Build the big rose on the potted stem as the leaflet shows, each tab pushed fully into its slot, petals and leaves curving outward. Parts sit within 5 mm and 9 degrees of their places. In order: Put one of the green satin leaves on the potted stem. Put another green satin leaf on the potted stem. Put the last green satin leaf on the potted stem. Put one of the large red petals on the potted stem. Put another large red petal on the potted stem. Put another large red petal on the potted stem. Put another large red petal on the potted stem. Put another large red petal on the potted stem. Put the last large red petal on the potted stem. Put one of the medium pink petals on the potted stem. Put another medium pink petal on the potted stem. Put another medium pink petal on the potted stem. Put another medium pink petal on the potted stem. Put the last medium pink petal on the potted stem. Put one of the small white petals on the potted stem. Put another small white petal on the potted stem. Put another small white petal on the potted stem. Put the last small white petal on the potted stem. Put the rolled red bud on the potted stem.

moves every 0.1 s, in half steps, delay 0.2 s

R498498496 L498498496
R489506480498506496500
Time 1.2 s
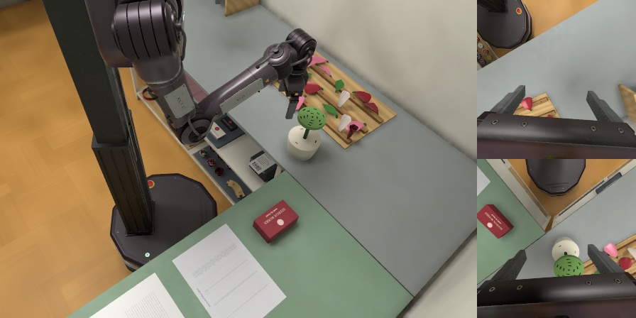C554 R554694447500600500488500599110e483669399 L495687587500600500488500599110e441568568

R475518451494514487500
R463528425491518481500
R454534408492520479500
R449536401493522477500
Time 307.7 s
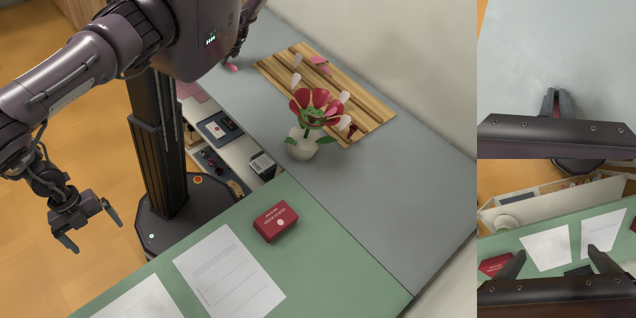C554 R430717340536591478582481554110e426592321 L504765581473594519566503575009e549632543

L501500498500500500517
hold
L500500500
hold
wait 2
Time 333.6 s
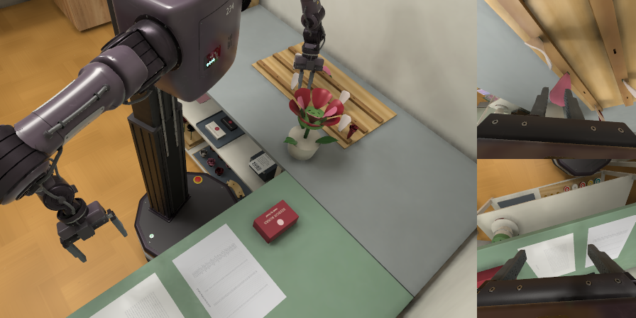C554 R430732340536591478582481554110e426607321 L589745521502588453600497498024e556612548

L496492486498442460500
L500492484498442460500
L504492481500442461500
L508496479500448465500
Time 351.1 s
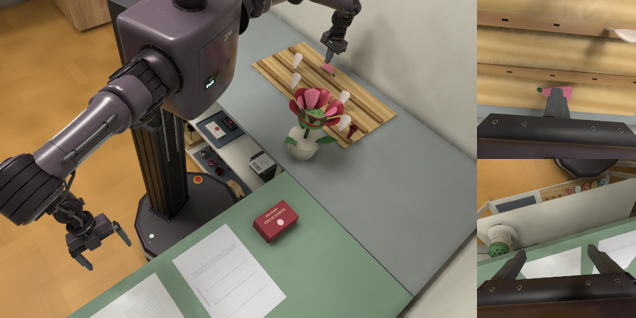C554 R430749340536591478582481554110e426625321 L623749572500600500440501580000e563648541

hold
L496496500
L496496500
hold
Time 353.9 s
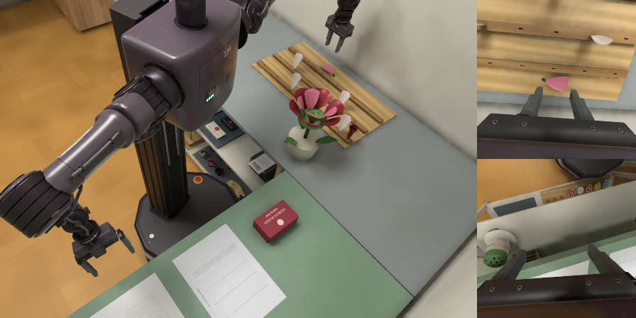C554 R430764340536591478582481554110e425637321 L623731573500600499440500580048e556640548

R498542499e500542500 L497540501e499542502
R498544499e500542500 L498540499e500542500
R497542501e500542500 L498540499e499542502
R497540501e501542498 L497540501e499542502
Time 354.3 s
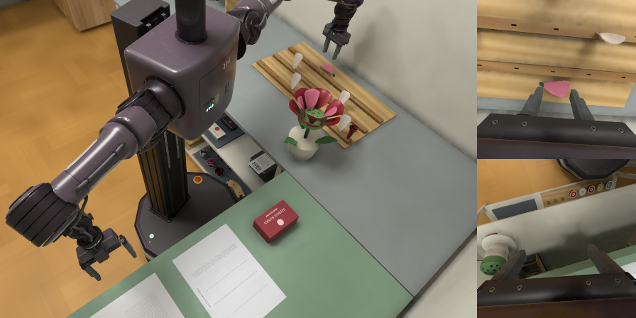C554 R430773340536591478582481554110e425647321 L623740573500600499440501580048e556649548

R498536499e500536500 L498534499e499536502
R498536499e500534500 L498532499e499534502
R498530499e505532499 L497526501e497534501
R497518501e508522498 L498516499e499526502
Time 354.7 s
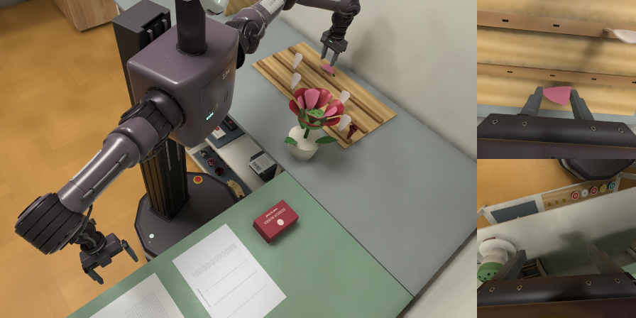C554 R430782340536591478582481554110e425656321 L623749573500600499440500580048e556658548

Le500512500
hold
hold
hold
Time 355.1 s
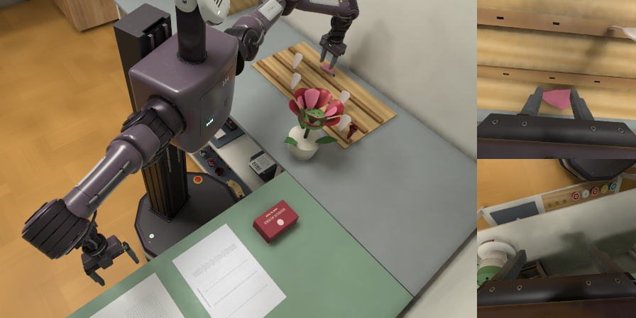C554 R430785340536591478582481554110e426661321 L623752573500600499440500580048e556664548

hold
L502498501499518495500
L507498504497538489500
R498500499 L509498505495550485500
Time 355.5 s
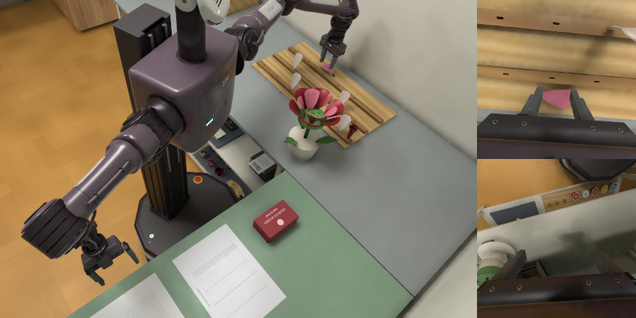C554 R430785340536591478582481554110e426661321 L623753572501600499441501581048e556664548

L511500504494558483500
L513500505494562483500
L513498505494562483500
L511500504494562483500
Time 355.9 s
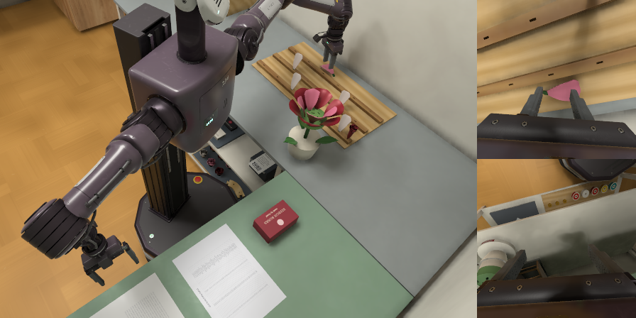C554 R430785340536591478582481554110e426661321 L625753573510599493479509597048e553659549

L511500504495562481500
L511500504494560483500
L511498502494558483500
L508500502495550485500
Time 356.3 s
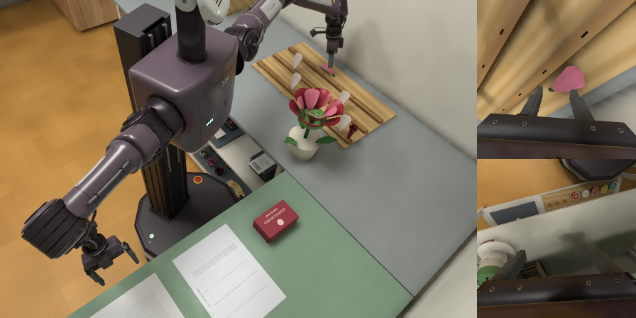C554 R430785340536591478582481554110e426661321 L628753574517597481528514595048e554658549

L508500502495542488500
L505502503497538489500
L503500502497536489500
L503502502497532489500
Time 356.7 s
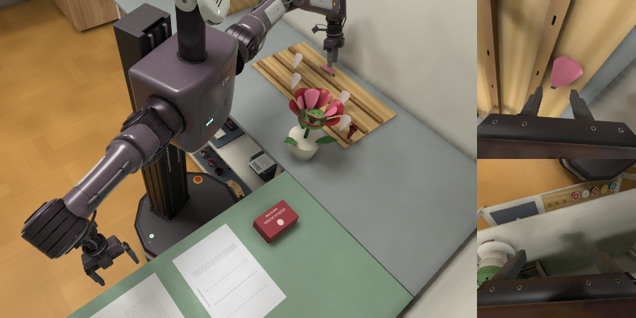C554 R430785340536591478582481554110e426661321 L631753575518594470562513577048e558661546

L502502501497520494500
hold
hold
hold
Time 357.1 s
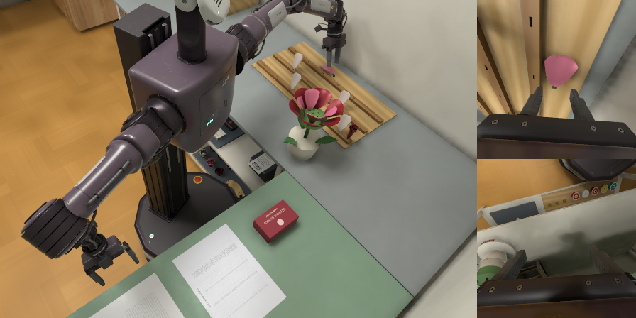C554 R430785340536591478582481554110e426661321 L632754575517592464577511563048e561663545

L498512496
L498528492502500501500
L500530493
L501522494
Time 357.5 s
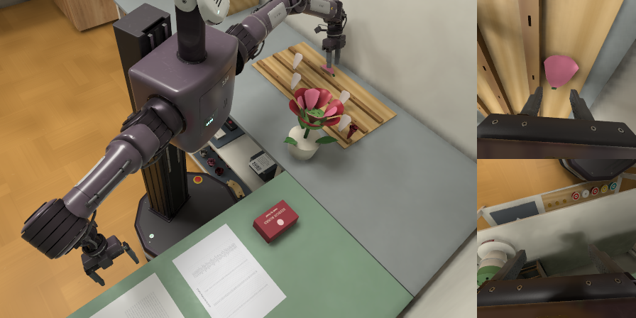C554 R430785340536591478582481554110e426661321 L632756575517592465577510563048e561663545

L500516496
L499512497
L498506499
hold
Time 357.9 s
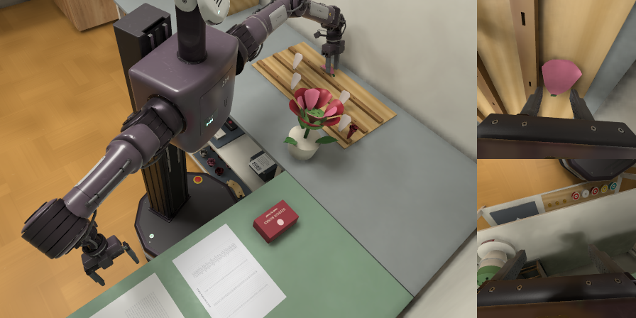C554 R430785340536591478582481554110e426661321 L632761573516592465577511563048e562666544

hold
L498498499501498498474
hold
L497498498500500500500
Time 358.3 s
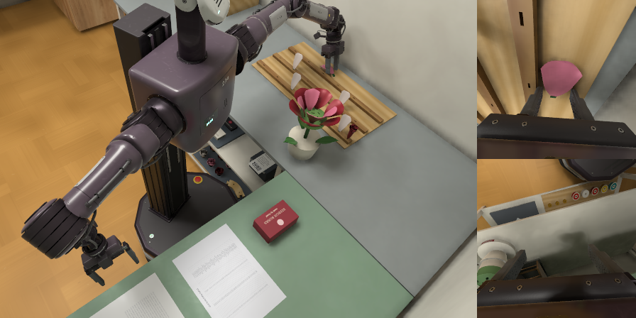C554 R430785340536591478582481554110e426661321 L632762573516592465577510564048e562666544

hold
hold
hold
L497494501
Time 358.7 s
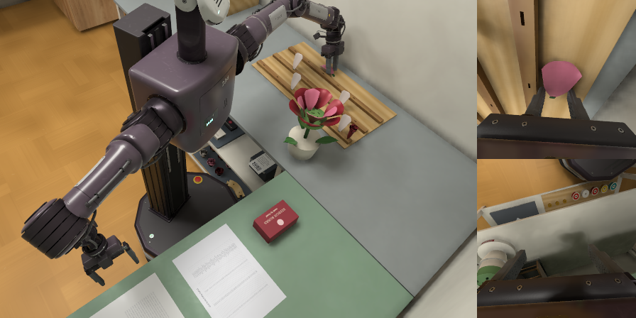C554 R430785340536591478582481554110e426661321 L632762573517592466576510564038e561666544

L497484501
L498472499
L499462497
L498460499
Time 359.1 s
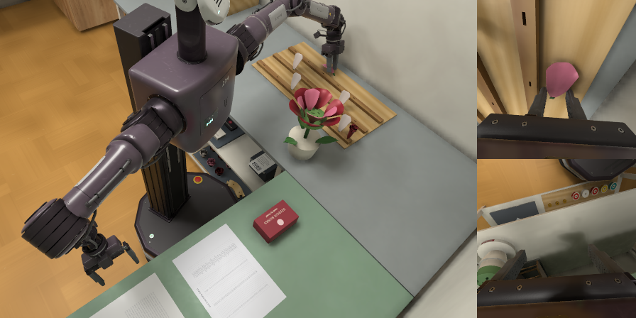C554 R430785340536591478582481554110e426661321 L632760573517592465576510564032e561665545

L497474501
L496490500
L496498500500500500492
L498498499500500500504
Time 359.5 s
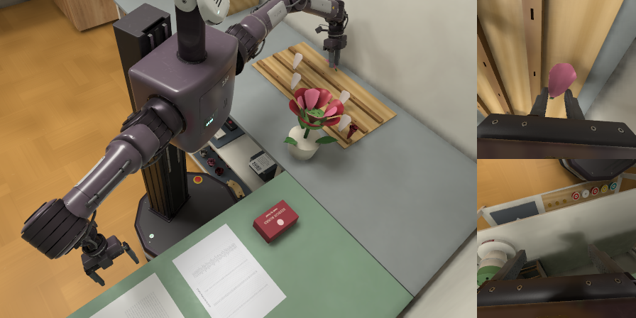C554 R430785340536591478582481554110e426661321 L632754573517592466576510564028e561662545

hold
hold
hold
hold
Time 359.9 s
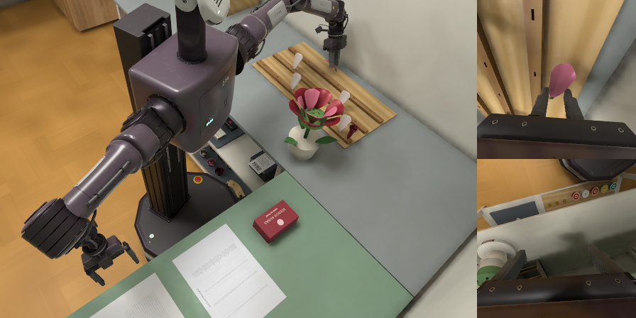C554 R430785340536591478582481554110e426661321 L632754573517592466576510564026e561661545

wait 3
L510486483500494496500
L522474466501488494500
L527470453500484493500e473468514
L538476434501476491500
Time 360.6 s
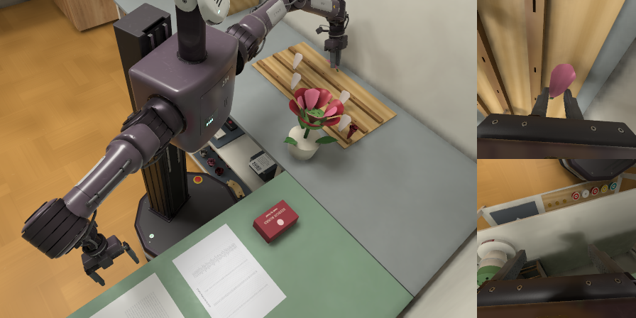C554 R430785340536591478582481554110e426661321 L634753571520592466574508566026e560661545

L554482416499468490500
L560486405498468492500
L561490404497472494500
L561494404497476494500
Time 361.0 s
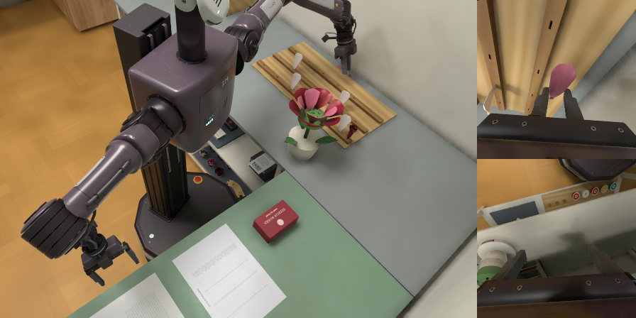C554 R430785340536591478582481554110e426661321 L644748555532590471560504580026e554656548

L562498402498478496500
L561498404497482498500
L556502408497486501500
L555506405499490502500
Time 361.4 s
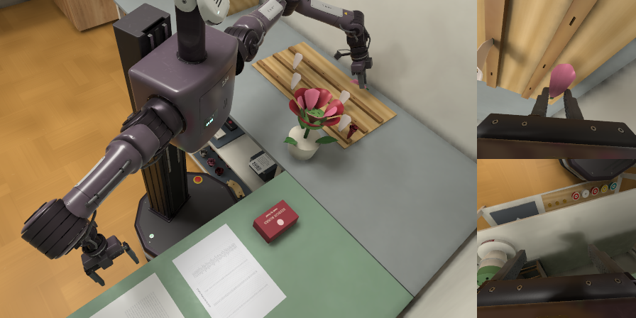C554 R430785340536591478582481554110e426661321 L658748532540589476544505590026e557664548

L556508401502494501500
L557508399
L556508401504500498500
L556512403506502497500
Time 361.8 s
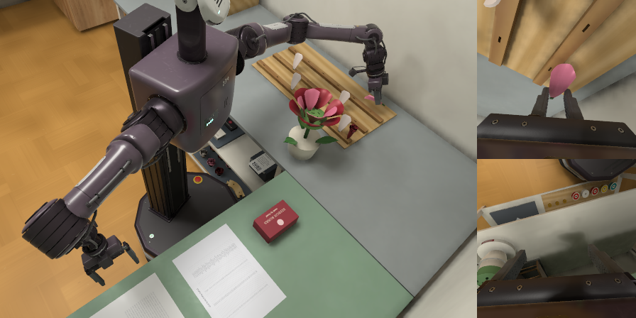C554 R430785340536591478582481554110e426661321 L671749511540589478538506592026e568686536

L556518408510502494500
L552524415511504493500
L543532430510504492500
L526536460506502494500
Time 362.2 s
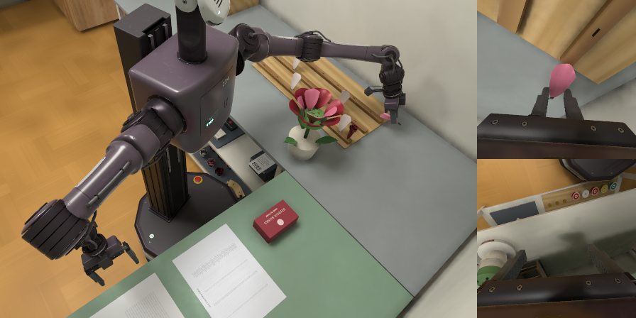C554 R430785340536591478582481554110e426661321 L683753489542589482540500592026e580691517

L510538487503502495500
L500532500
L498522503
hold
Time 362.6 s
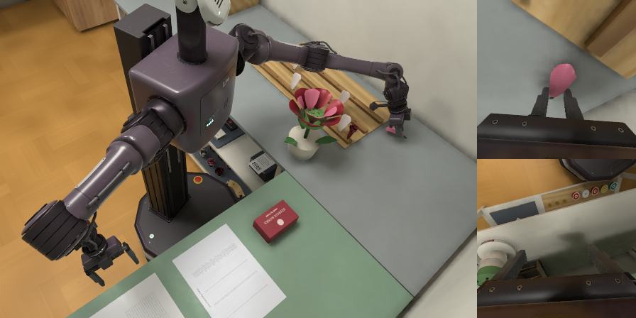C554 R430786340536591478582481554110e426661321 L689761481545588485542494591026e584692506

hold
L497498501500498500525
hold
hold
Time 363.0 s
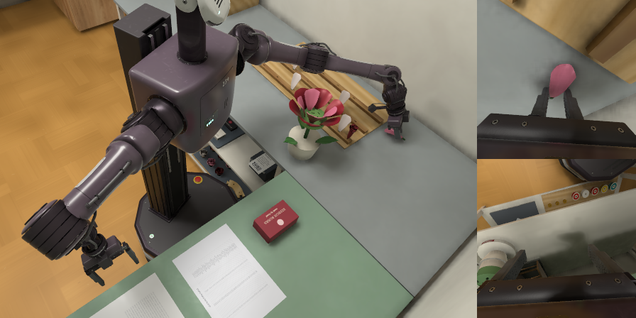C554 R430786340536591478582481554110e426661321 L689763481545588485542494591026e584693505

hold
hold
hold
hold
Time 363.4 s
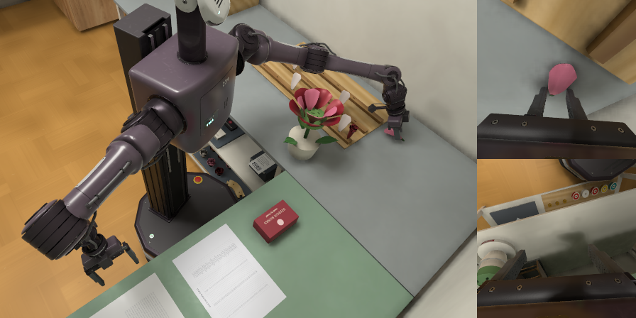C554 R430785340536591478582481554110e426661321 L689763481545588485541494591041e584693505

L492488502
L484470504
L483462506505512496500
L487464506515532490521
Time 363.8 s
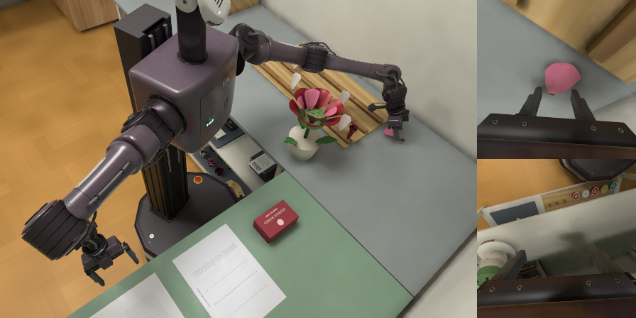C554 R430786340536591478582481554110e426661321 L688762481545588485541494591051e583693506

L492470507522546485500
L494474506524552482500
L493478508527554481500
L492482507529554482500
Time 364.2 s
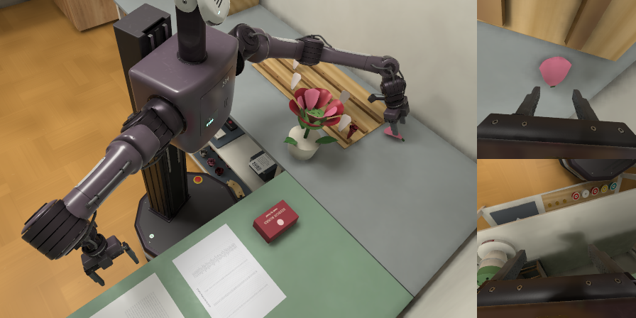C554 R430786340536591478582481554110e426661321 L686754482549586484562479575065e581692515

L493484505529554482500
L494486506530554480500
L493490508530554480500
L492490507530554480500
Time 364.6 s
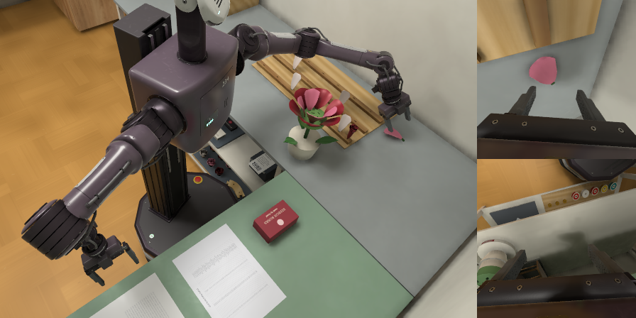C554 R430785340536591478582481554110e426661321 L684751484553582481582456537072e577690522

L493490505530552480500
L493492505530552480500
L493494505530552480500
L493494505532552481500
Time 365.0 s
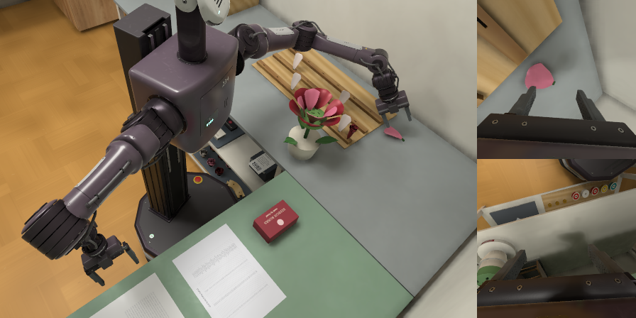C554 R430785340536591478582481554110e426661321 L683749485557579477579440490072e574687528

L493496505533554480500
L492496507531554479500
L492498507531552479500
L493500505533552480500
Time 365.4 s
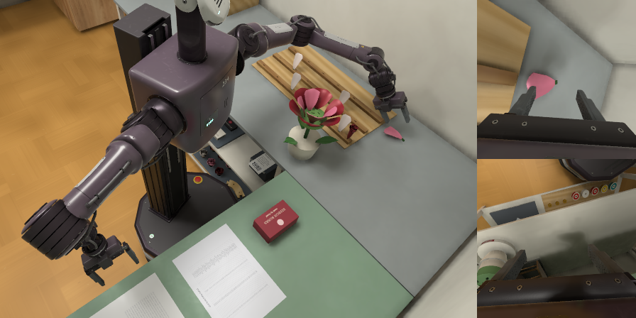C554 R430785340536591478582481554110e426661321 L682748486559576472556437446072e572684532

L493502505533552480500
L492502507531552479500
L491504504529552478500
L491504504529552478500
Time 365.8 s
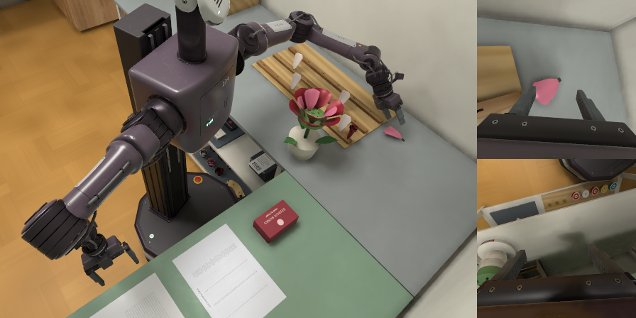C554 R430785340536591478582481554110e426661321 L680749487558574466518448416072e571682534

L492506507532552477500
L492510507532552477500
L491512504529552478500
L491516504528552477500
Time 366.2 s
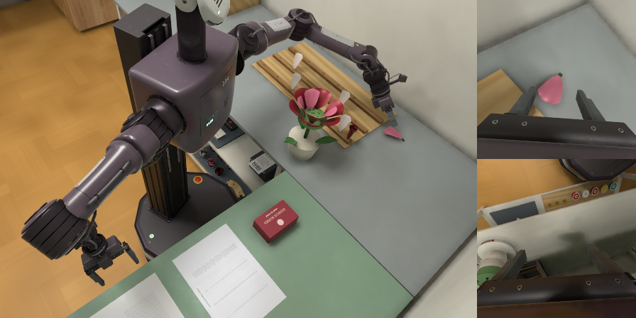C554 R430785340536591478582481554110e426661321 L679751488556573461474470408072e569681536

L494518503524544479500
L495520501519534483500
L495514501511522490500
hold
